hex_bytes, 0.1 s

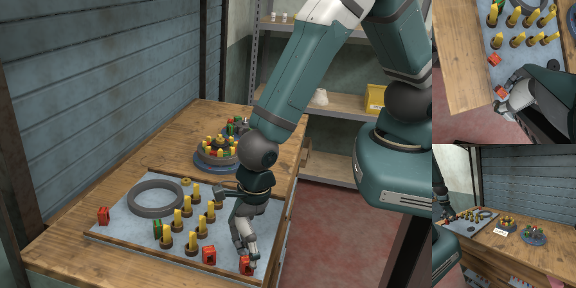R 80 524 508, 20 80 -57, -26 60 76, 16, tips 16 25 123, 17 69 108, 6 43 75. Base. Camera 571, 1 46 89, 100 -3 0

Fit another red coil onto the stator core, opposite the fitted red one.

8097FE801800800800D5B7FD80E7FC800800800800800800800800800
